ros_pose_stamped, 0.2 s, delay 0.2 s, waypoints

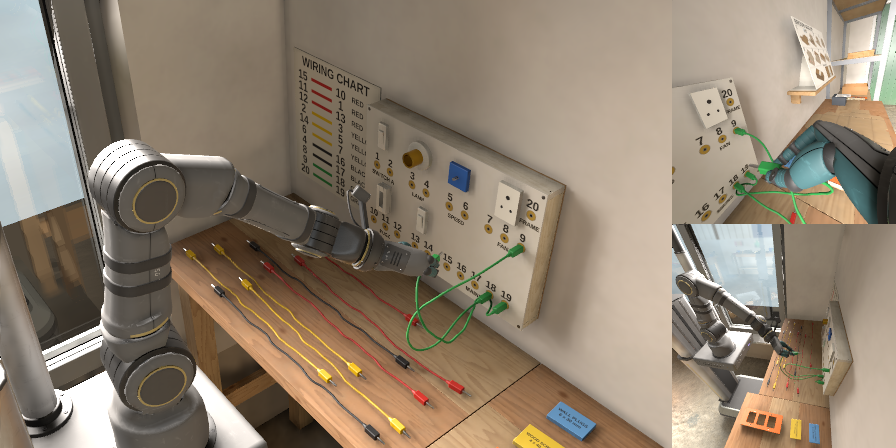R 520 -70 277, 78 15 -60, 20 -98 2, 2, tips 14 26 105, 14 45 106, 6 38 53. Base. Camera -183 -690 993, 52 64 -57, 77 -63 0
pose: {position: {x: 0.5201, y: -0.0705, z: 0.2767}, orientation: {x: -0.890, y: -0.096, z: -0.444, w: 0.035}}
gripper: {position: 0.0023}
thumb: {thumb_x: 0.0138, thumb_y: 0.0265, thumb_z: 0.1055}
index: {index_x: 0.0137, index_y: 0.0449, index_z: 0.1059}
middle: {middle_x: 0.0057, middle_y: 0.0379, middle_z: 0.0528}
base: {forward: 0.0000, left: 0.0000, turn_left: 0.000}

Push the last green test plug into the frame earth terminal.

pose: {position: {x: 0.5970, y: -0.1267, z: 0.3349}, orientation: {x: -0.897, y: -0.035, z: -0.441, w: 0.011}}
gripper: {position: 0.0000}
thumb: {thumb_x: 0.0147, thumb_y: 0.0441, thumb_z: 0.0996}
index: {index_x: 0.0166, index_y: 0.0291, index_z: 0.1000}
middle: {middle_x: 0.0057, middle_y: 0.0379, middle_z: 0.0527}
base: {forward: 0.0003, left: 0.0001, turn_left: 0.000}
